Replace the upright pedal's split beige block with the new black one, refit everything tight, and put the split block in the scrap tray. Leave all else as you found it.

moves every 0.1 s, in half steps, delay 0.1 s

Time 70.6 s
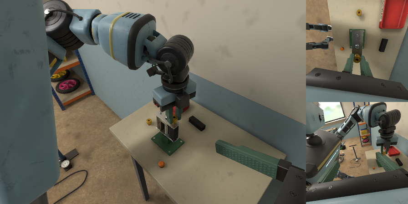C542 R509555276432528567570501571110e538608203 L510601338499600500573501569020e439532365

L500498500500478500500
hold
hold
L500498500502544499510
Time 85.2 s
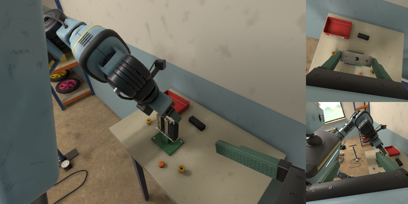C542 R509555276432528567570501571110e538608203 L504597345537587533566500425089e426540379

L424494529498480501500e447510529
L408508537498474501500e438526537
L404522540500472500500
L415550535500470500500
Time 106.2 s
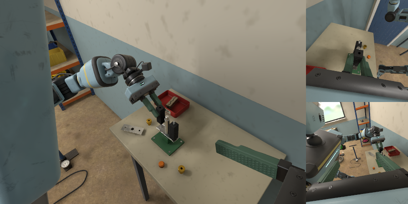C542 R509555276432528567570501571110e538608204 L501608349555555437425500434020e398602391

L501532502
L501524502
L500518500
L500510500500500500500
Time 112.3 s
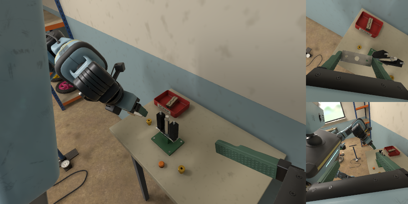C542 R509555276432529567570501571110e538608204 L480599353528587540581501441089e416555389

L583484447502528499500
L579498452502524499500
L562502463501518497500
L537504476501512497500
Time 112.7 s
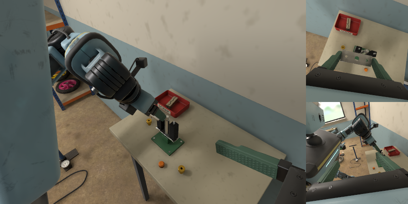C542 R509555276432528567570501571110e538608203 L497596342535587534568501427089e430554383

L517510489
L505512497e505500497
L502512499e502500499
L500506500e498500501
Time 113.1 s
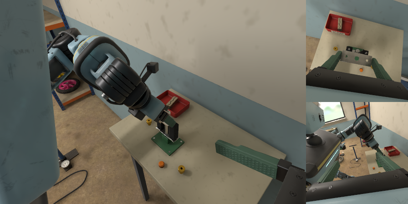C542 R509555276432528567570501571110e538608203 L501598340538586533565501424089e432554382

hold
hold
L500500500
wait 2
L506502506
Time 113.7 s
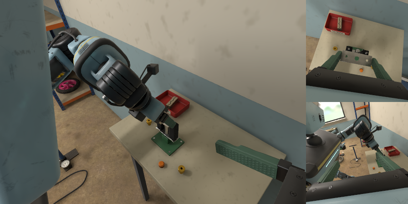C542 R509555276432528567570501571110e538608204 L501598340538586533565500424089e432554382

L513502513
L519504519
L521504518
L515506512
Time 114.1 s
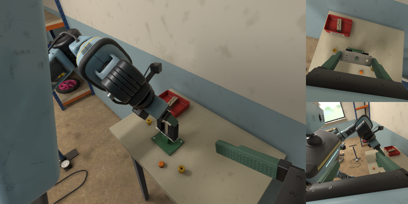C542 R509555276432528567570501571110e538608204 L504599343537587533566501424089e432556383

L509510506
L504514502
L501514502
L500514500
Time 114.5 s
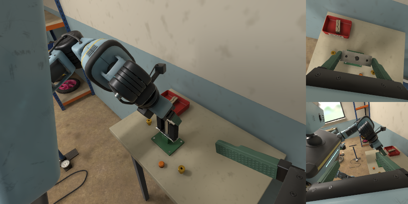C542 R509555276432528567570501571110e538608204 L506602344538586533565500424089e432557383

L500512500
L500508500
hold
hold
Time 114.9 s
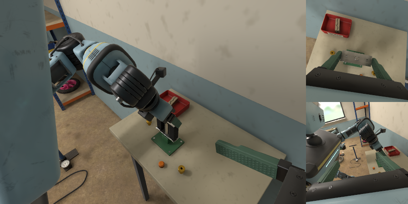C542 R509555276432528567570501571110e538608204 L506604344538587533565500424089e432558383

hold
L500504500
L500508500
L500510500
L500510500
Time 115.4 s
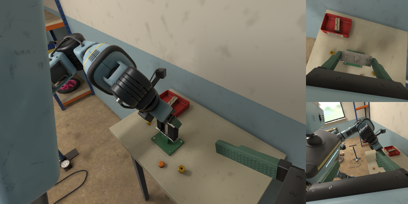C542 R509555276432528567570501571110e538608204 L506605344538586533566500424089e433559383

hold
L500504500
hold
hold
L500504500498500501517
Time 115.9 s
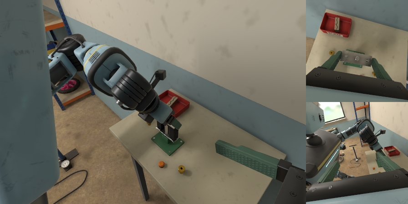C542 R509555276432528567570501571110e538608204 L506606344538586533566500424089e433560383

hold
hold
hold
L496494498
L491484494
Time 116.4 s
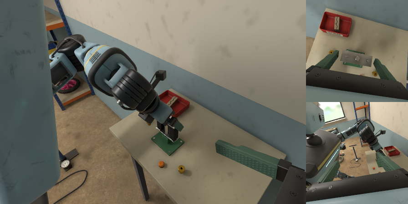C542 R509555276432528567570501571110e538608204 L506606344538587533566500424106e432560383

L490472485500500500460
L490464473499500503460
L499470461494500506460e522474479
L516488447489498512460
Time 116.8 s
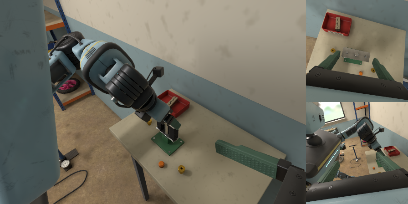C542 R509555276432528567570501571110e538608204 L504600339537587532565500424084e435555381

L530504431483498518460
L538516421479496523500
L535536425476496525500
L527562438476496525500
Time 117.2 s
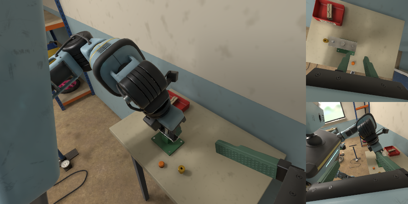C542 R509555276432529567570501571110e538608204 L510601324522595520567500426036e449557370

L518578453477496524500
L512584466478496521500
L507574477483498518500
L503550486489498512500
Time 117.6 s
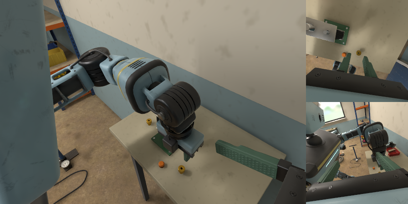C542 R509555276432529567570501571110e538608204 L514620314503600503570500428036e456569366

L502526492494500506500
L501512497497500502500
hold
L500500500
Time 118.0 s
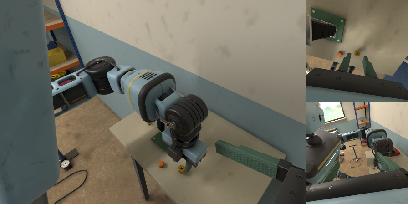C542 R509555276432528567570501571110e538608203 L514623313500600500570500429036e457572365

hold
hold
L500514500
L500528500
L500534500
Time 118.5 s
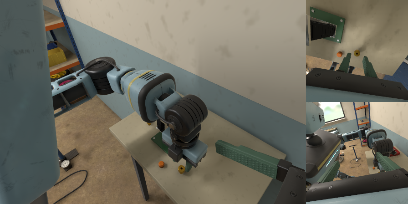C542 R509555276432528567570501571110e538608203 L514626313500600500570500429036e457574365

L501532502
L499528503e502506499
L500522500
L500514500
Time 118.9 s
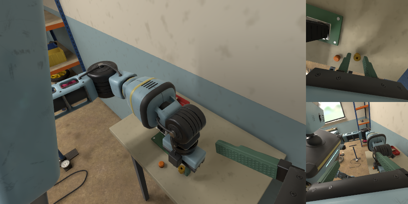C542 R509555276432528567570501571110e538608203 L514632313500600500570500429036e457576365

hold
hold
L500500500500500500464
hold
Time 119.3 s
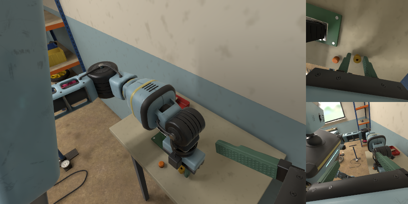C542 R509555276432528567570501571110e538608203 L514633313500600500570500429036e457576365

hold
hold
hold
hold
L500486500
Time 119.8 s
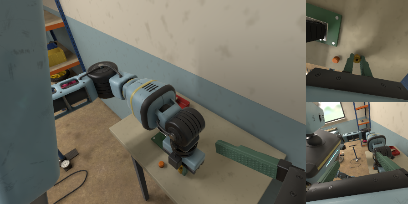C542 R509555276432528567570501571110e538608203 L514633313500600500570500429020e457576365

L500468500500498500500
L498450504500488500500
L498440511500470500500
L497426521500444500500
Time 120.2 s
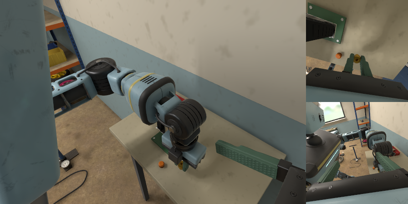C542 R509555276432528567570501571110e538608203 L514622315500600500581500441020e456571366

L494414532500420500500
L493408538500406500500
L491410541498402501500
L491418546498400501500
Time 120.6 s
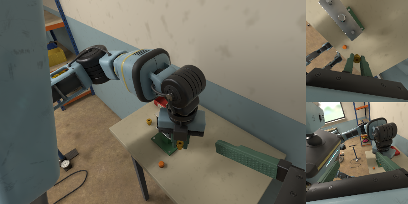C542 R509555276432528567570501571110e538608203 L512602323500600499600500508020e452561369

L491432553500404500500e466444514
L489458561500412500500e461446518
L489482564500426500500e462470522
L492500548500452500500e474494519
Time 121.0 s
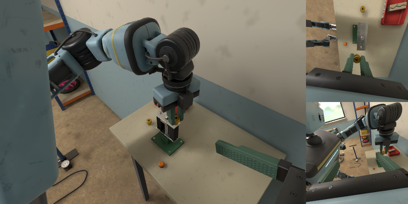C542 R509555276432528567570501571110e538608203 L510594335499600500579501561020e444551373

L497508521500478500500e489502509
L500512504
L500512500
L500508500
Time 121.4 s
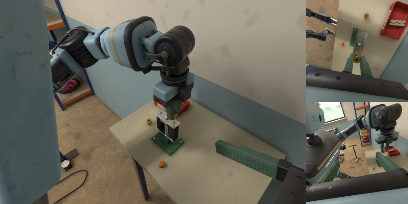C542 R509555276432528567570501571110e538608204 L510596338499600500573501568020e442552374

L501504502
hold
L500500500
hold
hold
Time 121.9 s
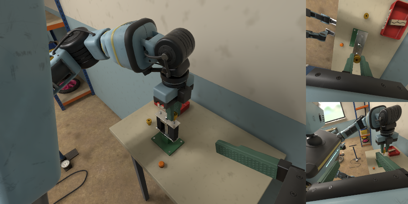C542 R509555276432528567570501571110e538608204 L510597338499600500573501568020e442552374

L500504500
L499510498
L499514498
L500512500
L501512502
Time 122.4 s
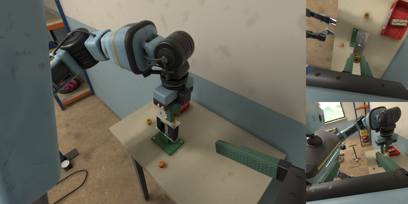C542 R509555276432528567570501571110e538608204 L510599338499600500573501568020e442553375

L500512500
hold
L498502501
hold
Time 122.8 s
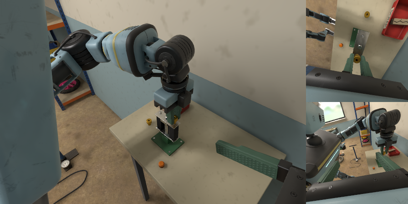C542 R509555276432528567570501571110e538608204 L510601338500600500573501568020e442554375

hold
L498502501501546502500
L498502501501592502500
L498502501501608502500
L498502501501612502500
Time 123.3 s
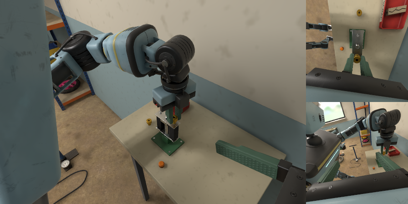C542 R509555276432528567570501571110e538608204 L510601338500600500595501531020e443556375

L500502500501612502500
L500502500501612502500
L500502500501612502500
L500502500501610502500e502502499
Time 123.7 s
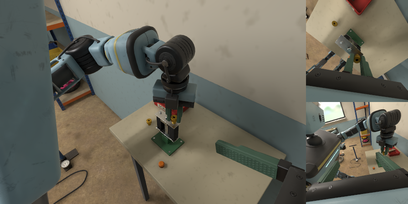C542 R509555276432528567570501571110e538608204 L510601338499600500581500441020e444559375

L500502500501612502500
L500502500501610502500
L500502500501610502500
L500502500501608502500
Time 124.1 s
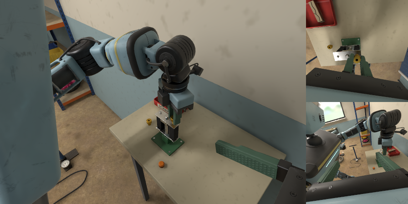C542 R509555276432528567570501571110e538608204 L511601337500600500510500401020e445561375

L499502498501610502500
L499502498501612502500
L499502498501612502500e502502499
L499502498500612500500e497486499
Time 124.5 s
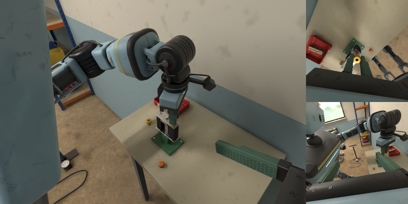C542 R509555276432528567570501571110e538608204 L511601337499600500441499420020e445562375

L497502499500610500500
L497502499501610502500
L497502499501610502500
L497502499500610500500e500504500
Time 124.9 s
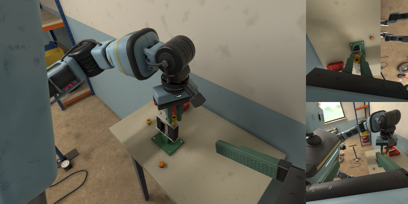C542 R509555276432528567570501571110e538608203 L510601337499600500401499490020e445562375

L497502499501612502500
L497502499501612502500
Re502500499 L498502501500610500500e498496501
L498502501501610502500e497488499
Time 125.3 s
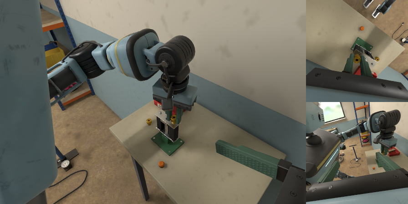C542 R509555276432528567570501571110e538608203 L510601337500600499433500575020e445562376

L498502501501610502500
L498502501501610502500
L498502501501610502500e502502499
L498502501501602502500
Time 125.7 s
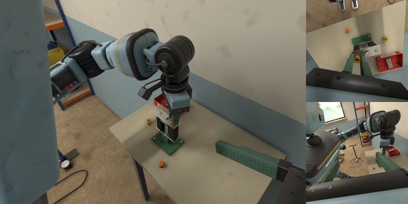C542 R509555276432528567570501571110e538608203 L510601337500600500500500600020e445562376

L498502501501564502500
L498502501501522502500
hold
hold
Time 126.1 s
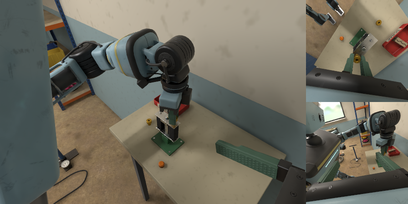C542 R509555276432528567570501571110e538608203 L510601337500600499538501592020e445563376

L498502501501454502510
L500502500500406500500
L500502500500390500500
L500498500500390500500
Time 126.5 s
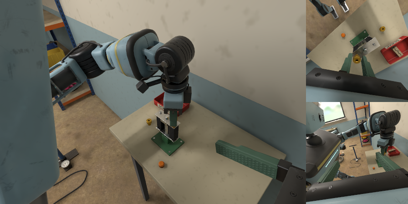C542 R509555276432528567570501571110e538608203 L510601337500600499495501600030e445562376

L502498499500390500500e501486497
L502498499500390500500
L500500500500390500500
L500504500500388500500e497492499
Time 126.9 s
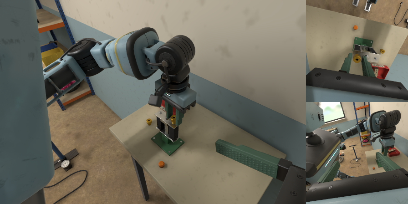C542 R509555276432528567570501571110e538607203 L510601337499600500416499555030e444560375

L500498500499390498500
L500498500500390500500
L500496500500390500500e496482498
L500500500502390499500
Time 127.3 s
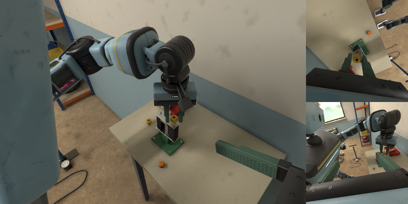C542 R509555276432529567570501571110e538608203 L510601337499600500401499484030e444557375

L500500500502390499500
L500500500499388498500
L500500500499388498500
L500500500500390500500e494486499
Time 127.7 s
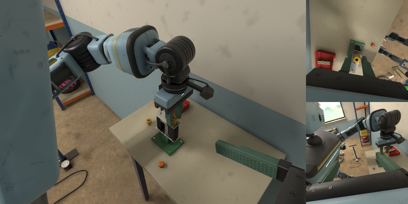C542 R509555276432528567570501571110e538608203 L510601337499600500445500416030e443555375

L500500500500390500500
L500500500499388498500
L500500500500390500500e497480495
L500500500500390500500
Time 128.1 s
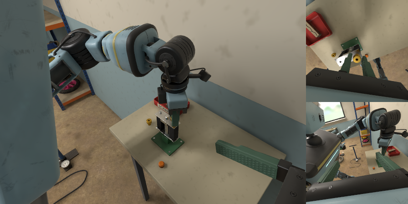C542 R509555276432528567570501571110e538608203 L510601337499600500526500403030e442551374

L502498499500390500500
L500500500500390500500
L500500500500390500500
L500500500500390500500
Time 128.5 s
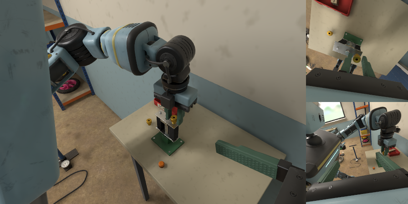C542 R509555276432528567570501571110e538608203 L510601337499600500589501454030e442548373

L500500500501390497500e496478493
L500500500501396497500
L500500500500424500500
L500500500498458501470
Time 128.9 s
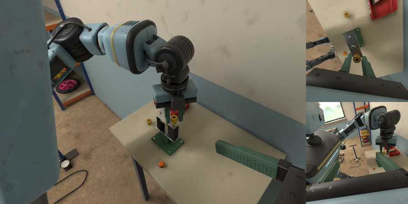C542 R509555276432528567570501571110e538608203 L510601337500600500595500530030e441544372

L500500500500492500500
L500500500500522500500
L500500500500562500500
L500500500500594500500
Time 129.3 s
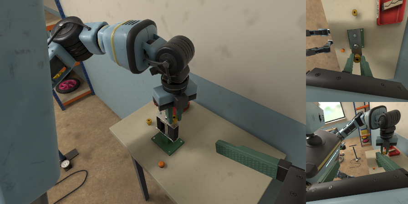C542 R509555276432528567570501571110e538608203 L510601338499600500596501528020e441546372

L500500500500606500500e500510504
L500500500500610500500
L500500500501610502500
L500500500501608502500
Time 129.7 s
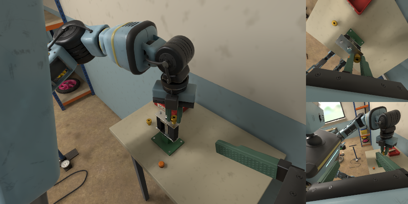C542 R509555276432528567570501571110e538608203 L510601337499600500587500450020e442549373

L500500500500608500500
L500500500500608500500
L500500500501608502500
L500500500501610502500
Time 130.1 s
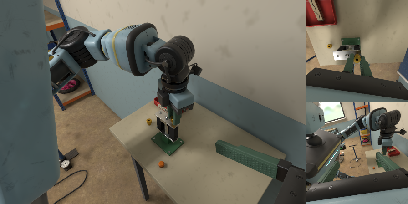C542 R509555276432528567570501571110e538608203 L510601337499600499512500401020e443553374

L500500500500610500500e504506500
L500500500500610500500
L500500500502610499500
L500500500500608500500
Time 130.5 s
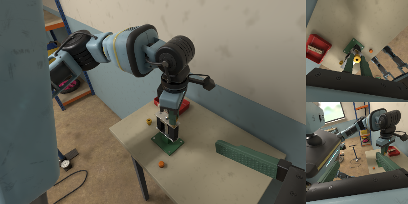C542 R509555276432528567570501571110e538608203 L510601337499600499443499418020e443556375

L500500500501608502500
L500500500502608499500
L500500500500608500500
L500502500501608502500e500504500
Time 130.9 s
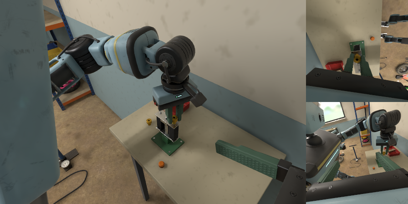C542 R509555276432528567570501571110e538608203 L510601337499600500401499486020e444559375

L500502500500610500500
L500502500501608502500
L500502500501608502500
L500502500500608500500
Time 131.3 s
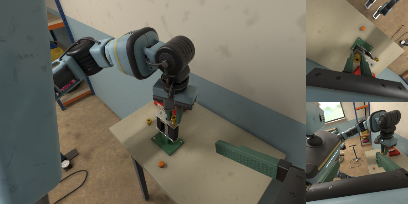C542 R509555276432529567570501571110e539608203 L510601337499600500429500571020e444561375

L500502500501608502500
L500502500501610502500
L500502500500610500500e498500501
L500502500501602502500
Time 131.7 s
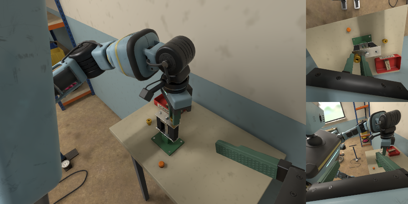C542 R509555276432528567570501571110e538608203 L510601337499600499494501600020e445562375

L500502500501564502500
L500502500500522500500
hold
hold
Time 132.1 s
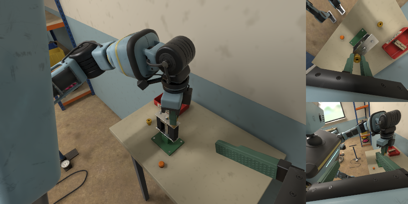C542 R509555276432528567570501571110e538608203 L510601337499600499532501595020e445563375

L500502500500454500510
L500502500500406500500
L500502500500388500500
L500498500500388500500
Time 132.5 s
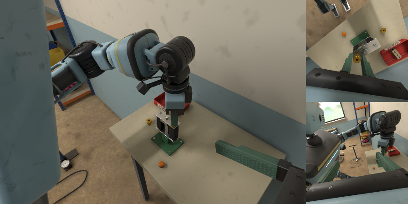C542 R509555276432528567570501571110e538608203 L510601337499600500477500597030e445562375

L500498500500390500500
L500500500501390497500
L500500500501388497500e496486500
L500500500500390500500
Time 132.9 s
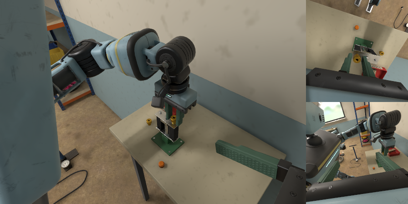C542 R509555276432528567570501571110e538608203 L510601337500600500418500558030e444560375

L500498500500390500500
L500500500499390498500
L500500500499390498500e497486499
L500500500500390500500
